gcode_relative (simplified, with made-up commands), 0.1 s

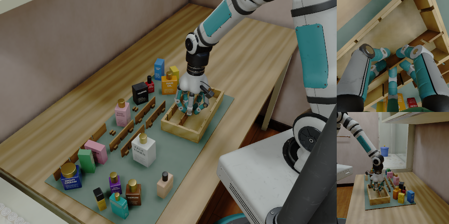R 469 125 813, -10 11 -99, 80 60 -2, 27, tips 0 -22 147, 21 -6 147, 13 17 146, -13 17 147, -21 -6 146. Base. Camera -215 538 1545, 66 -31 -69, -42 -91 1

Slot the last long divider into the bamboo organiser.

G91 G1 X-0.2 Y3.0 Z11.0 A0.0 B0.0 C0.0 S27.2
M100 (middle) 0.0 1.0 -0.1
